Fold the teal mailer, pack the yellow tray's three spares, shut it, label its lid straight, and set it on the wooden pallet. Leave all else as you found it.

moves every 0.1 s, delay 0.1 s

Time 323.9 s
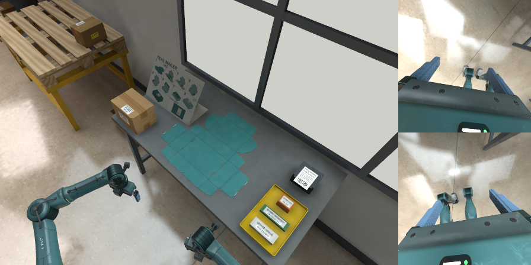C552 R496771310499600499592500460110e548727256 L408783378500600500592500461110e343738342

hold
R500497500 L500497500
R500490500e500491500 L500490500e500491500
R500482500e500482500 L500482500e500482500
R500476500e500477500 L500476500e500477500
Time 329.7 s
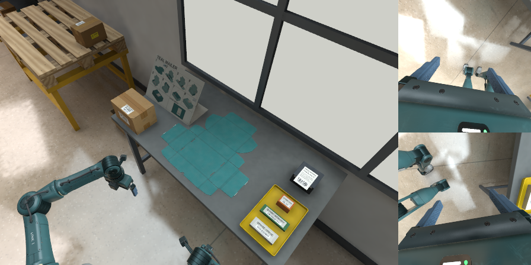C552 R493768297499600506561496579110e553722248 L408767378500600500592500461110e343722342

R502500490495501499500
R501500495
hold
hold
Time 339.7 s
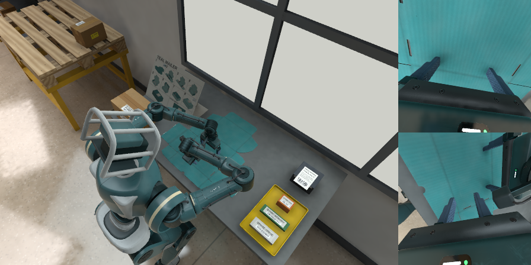C552 R494789432525593526566464566038e538728370 L510808459500600500429500570110e437743477

R511515511504500496478
R509520509
R508523508501500499500e498509504
R509526509
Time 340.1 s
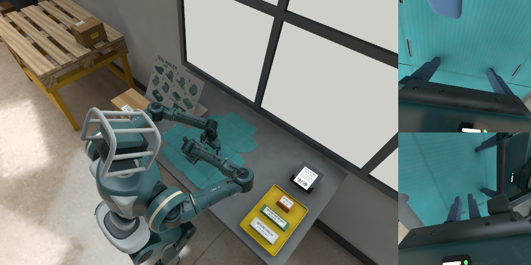C552 R499796436530591530564458564012e538732371 L510808459500600500429500570110e438743477

R509527510
R507523507
R504516503
hold
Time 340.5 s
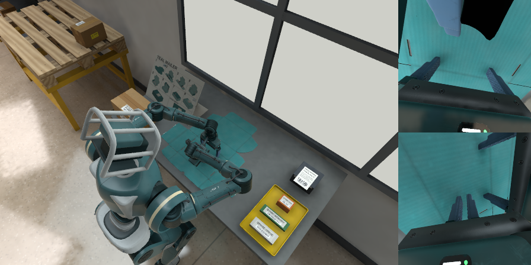C552 R501806439530591530564458564012e538736372 L510808459500600500429500570110e438743477

R501503501
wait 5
R502502501
hold
hold
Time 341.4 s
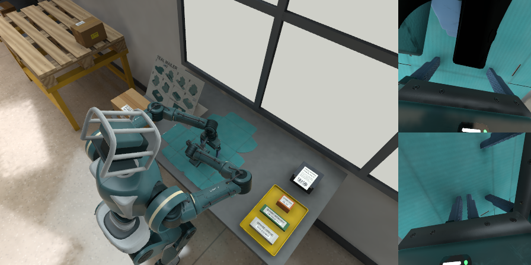C552 R502807440530591530564457564012e538737372 L510808459500600500429500570110e438743477

hold
R496485495496500504519
R489469489493500507540
R482465483491500509500
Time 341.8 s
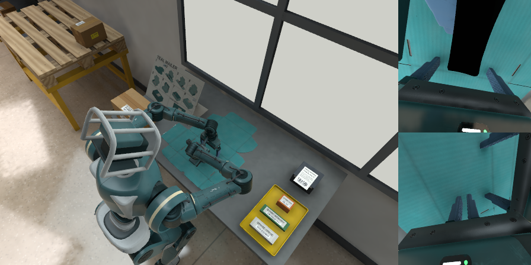C552 R499800437526593526566464566021e538733371 L510808459500600500429500570110e438743477

R478473477489500510540
R472486471489500511540e502491496
R469499468489500512540 Le502501499
R471506471490500510500
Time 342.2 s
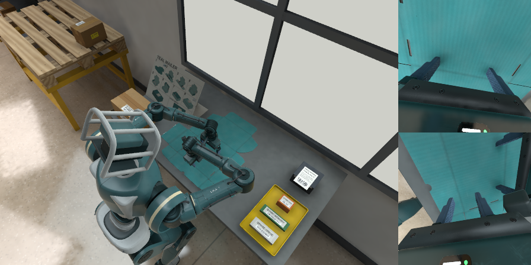C552 R488793425511599511570485570057e539730370 L510808459500600500429500570110e438743477

R476509476492500508500
R486507487
R496503496498500502500
hold
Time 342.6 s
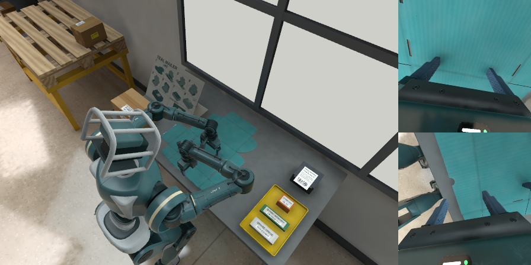C552 R481795418504600504570494571079e539732370 L510808459500600500429500571110e438742477

hold
R502513501
R502525501
R502527501
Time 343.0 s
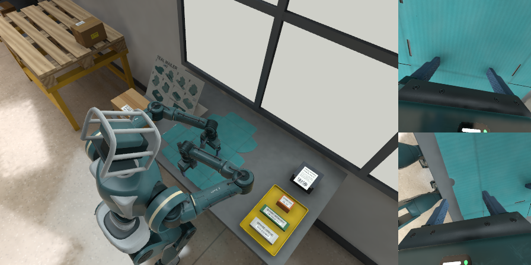C552 R481800418504600504570495571079e539735371 L510808459500600500429500571110e438742477

R502523502
R502519502
R502515502
R502510502
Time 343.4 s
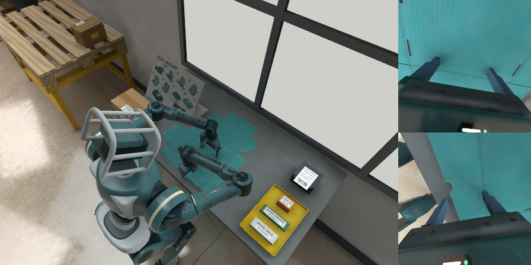C552 R482808419504600504570495571079e538740371 L510808459500600500429500571110e438742477

R503507503
R506505505
R508505507
R509504508
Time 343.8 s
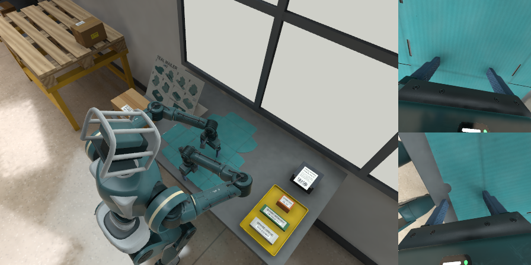C552 R482809419502600502570497571082e538740371 L510808459500600500429500571110e438742477

R509503508502500498500
hold
R506503505
hold
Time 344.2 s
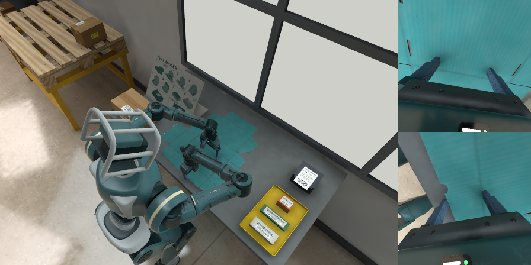C552 R483809421502600502570497571081e538740371 L510808459500600500429500571110e438742477

hold
R506503505
R507503506
hold
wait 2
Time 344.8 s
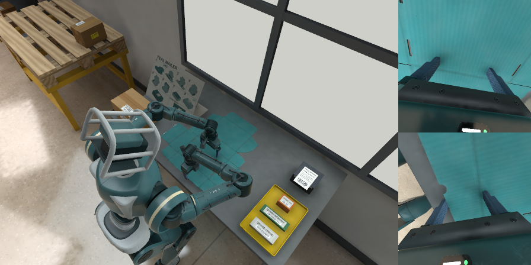C552 R483809421502600502570497571081e538740371 L510808459500600500429500571110e438742477

R505499504507500493500
R506495504513500487500
R505491504517500484500
R501501501500500500500 L501502501
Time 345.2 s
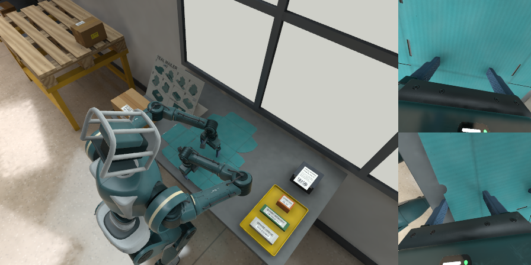C552 R484806421515598516568478570081e538738372 L510808459501600500429500571110e438742477

hold
hold
hold
hold
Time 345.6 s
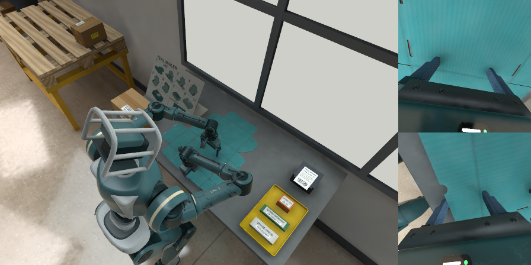C552 R484807421510599510569487571079e538739371 L510808459500600500429500571110e438742477

hold
R501501500 L500504500
R501502500 L500507500
L500509500
R501503500 L500511500
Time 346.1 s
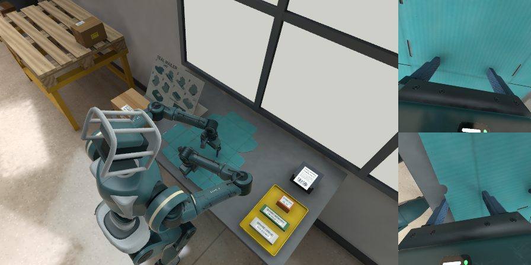C552 R484807421510599510569486571079e538739371 L510808459501600500429500571110e438742477

R502503501 L499513500
hold
R504503502501500499500 L498514499
R504502503502500498500 L498514498
R505502504503500497500 L497514497
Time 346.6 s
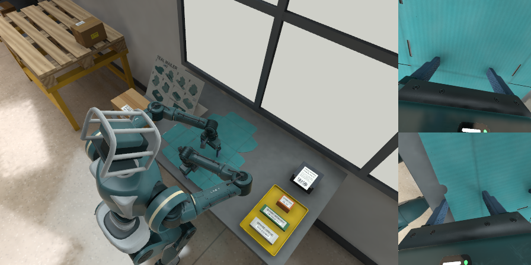C552 R484807421510599510569486571080e538739371 L510808459501600501429500571110e438742477

R506501505504500497500 L496514497
R506502505503500497500
hold
hold
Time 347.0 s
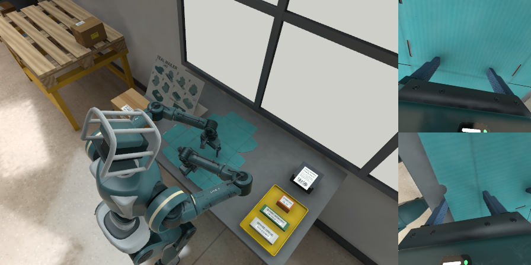C552 R484807421511599512569483571082e538738371 L510808459502600501429500571110e438742477

R506500504503500497500
R506498505504500496500
R506496505505500494500
R506494504506501494500
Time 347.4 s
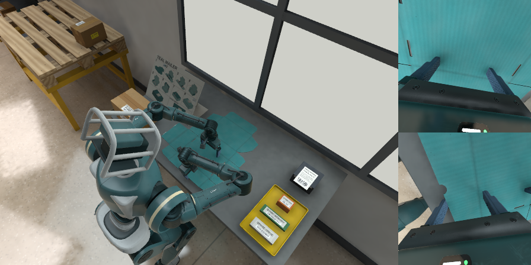C552 R484807422513598514568481570082e538738372 L510808459502600501429500571110e438742477

R506492504507501493500
R505490504508500492500
R506488505508500492500
R506488505507500494500
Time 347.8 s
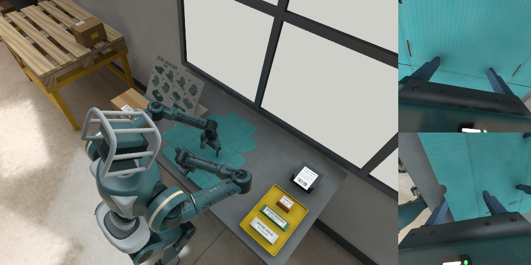C552 R484803422521595522566469568082e537736373 L510808459502600501429500571110e438742477

R506491505
R505496504502500497500
R505499504
hold
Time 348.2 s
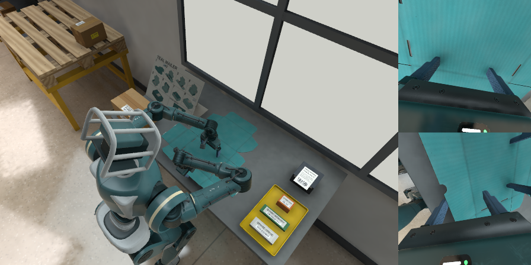C552 R484800422525593526565464567081e537735374 L510808459502600501429500571110e438742477

R505498504
R507493505502501498500
R509488507
R512484511501500499500
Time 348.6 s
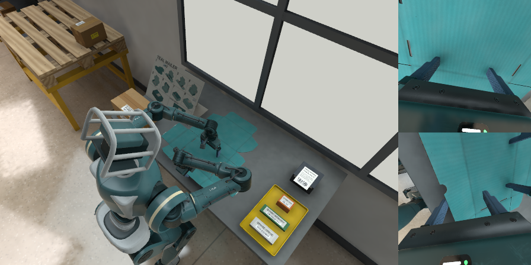C552 R485799422525593526565464566082e537733373 L510808459502600501429500571110e438742477

R515483514499500500486
R516483515499501500500 L497514498
R515486515500500500476 L498514499
R516489516 L499514500
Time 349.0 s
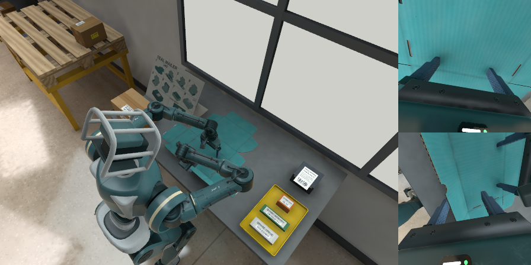C552 R489792426524594524566466567065e538729371 L510808459501600501429500571110e438742477

R517492517501500499481 L500514501
R518497517502500498500e500493498
R518502517503500497483e501497498
R516508515504501496500
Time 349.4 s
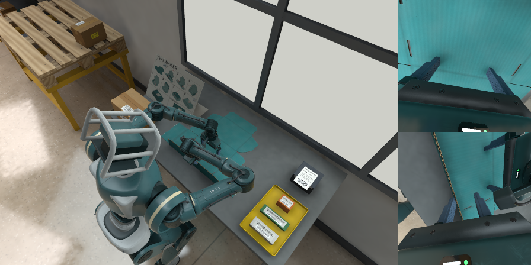C552 R495790432525593525565464567038e539728370 L510808459501600501429500571110e438742476

R513514513505501495478
R510520510
R509524509
R510528510
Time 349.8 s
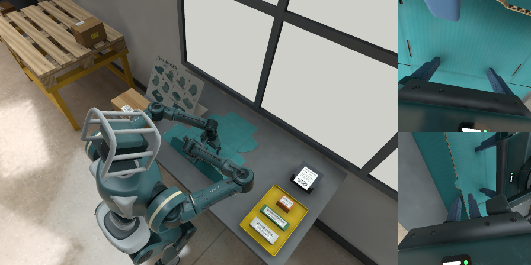C552 R500796437530591530564458565012e538732371 L510808459501600500429500570110e438742476

R510530510
R508531508
R506530505499499501500
R506529504
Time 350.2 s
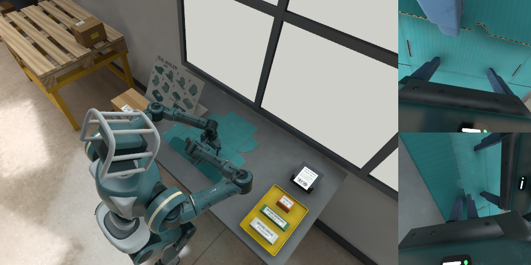C552 R502800439531590531563456564010e538734371 L510808459501600501429500570110e438742476

R505527504
hold
hold
hold
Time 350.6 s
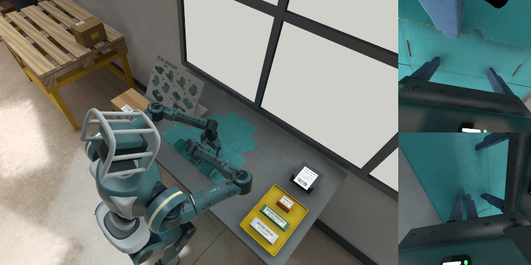C552 R502803440531590531563456564010e538736372 L510808459501600501429500570110e438742476

R497503496499500501510
R491490490e501490499
R484484484
R482481482
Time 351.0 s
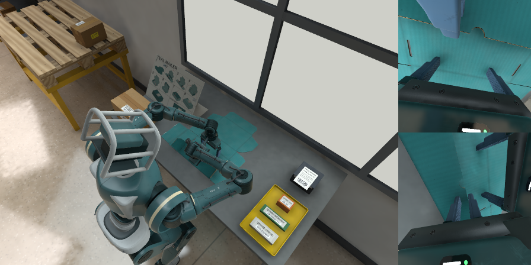C552 R500799437531590531563457564020e538732371 L510808459500600500429500570110e438742476

R479488479
R479492478 L500511501
R485481485497499504500 L497495502500498500500
R496469494496499506523 L492478505500494500492
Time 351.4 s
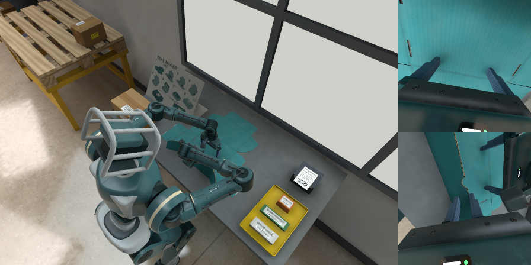C552 R492792429531590531563456564021e538729371 L510808459500600500429500570110e437742477

R509469506495499510500 L479466511500485500500
R517482512492499514540 L464466517500477500489e466480526
R522496516491499516538 L456474522500471500500e458481528
R523504516491499517540 L452478524499468501492
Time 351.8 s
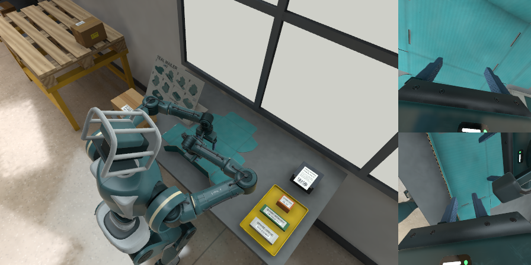C552 R497782432515596523568473568043e541726364 L499795465501600501413500550095e424734487

R522514515492498517540 L450479524499467501500
R521523515492498515534 L450480522500467501493
R514536510495499509500 L450481516500466501500
R506544504498500504500e499519502 L449484507500466501500
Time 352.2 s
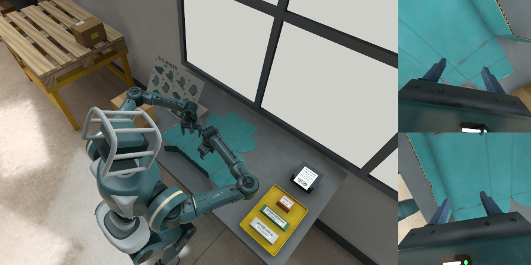C552 R506789439492599511570498571079e541735364 L479786474501600500400501504080e403730495

R501542501 L453491486500469501500
R500534501 L459497466500473501497e472495503
R500524500 L463502456500476501500e483496501
R500516500 L465503454500478501500e491499500
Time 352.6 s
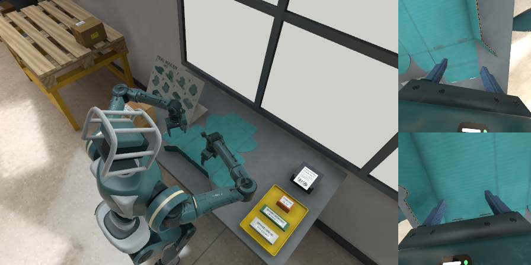C552 R506805439490599510570500571090e541741365 L460783466501600501408501461077e390728496

R500511500 L467504455499479501500e495499500
R500508500 L470503458499480501500
R500508500 L476503466499483501500
R500511500 L483502475500487501497
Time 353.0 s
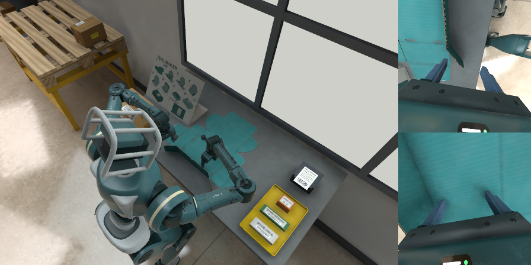C552 R506808439490599510570500571090e540742365 L447784448500600500424500435077e389728496

L489502485500492501497
L494502492
L497501496
hold
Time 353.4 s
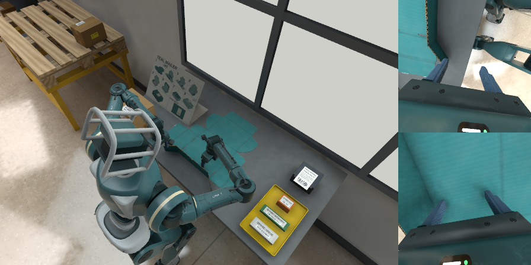C552 R506808440489599509570501571091e540742365 L442785442500600501430500428074e391728496

hold
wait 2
L501501501
L502501502
hold
